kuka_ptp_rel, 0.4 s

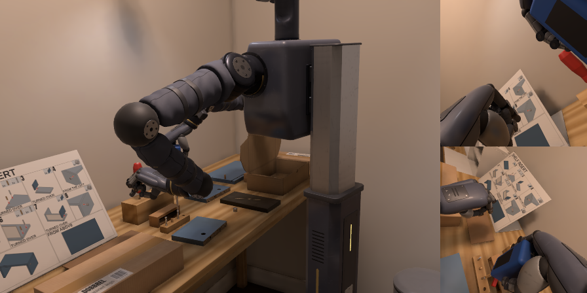R joints 69 -7 -92 105 40 -74 60, 323 229 202, -3 3 -100, 57 82 1, 35, tips 15 20 124, 24 71 125, 6 71 125, -10 43 56, -22 41 51. L joints -31 79 -50 132 -69 -96 124, 303 403 159, 67 37 -65, -62 -21 -76, 0, tips 21 -44 80, 18 -48 125, 6 -44 74, -10 -41 66, -22 -39 60. Torso joints 746. Base. Camera -713 1053 569, 69 -69 -23, -71 -70 -4

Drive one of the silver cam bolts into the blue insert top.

R: PTP_REL {A1 1.61, A2 0.78, A3 2.30, A4 2.09, A5 2.19, A6 -2.01, A7 -0.34}
R: GRIP(21.0)
L: PTP_REL {A1 0.01, A2 -0.07, A3 -0.01, A4 0.04, A5 -0.06, A6 -0.02, A7 -0.12}
